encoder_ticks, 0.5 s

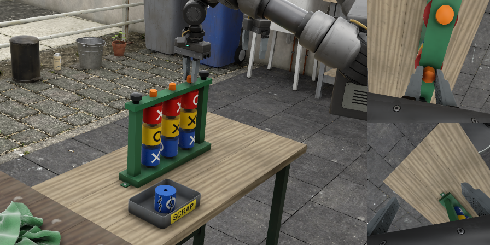R joints 127 33 -115 123 -71 24 132, 447 -233 326, 0 0 -100, -70 72 0, 110. L joints 112 -3 -116 72 -71 29 58, 582 30 278, 0 0 -100, 96 -29 0, 21. Torso joints 729. Base. Camera 56 1536 783, 31 -87 -38, -93 -36 6
3494,2428,737,3442,1244,2320,3553,110,3325,2018,729,2866,1242,2380,2704,21,729,0,0,2048

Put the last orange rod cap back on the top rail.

3494,2428,737,3441,1244,2320,3552,110,3317,2017,725,2859,1244,2381,2700,36,729,0,0,2048
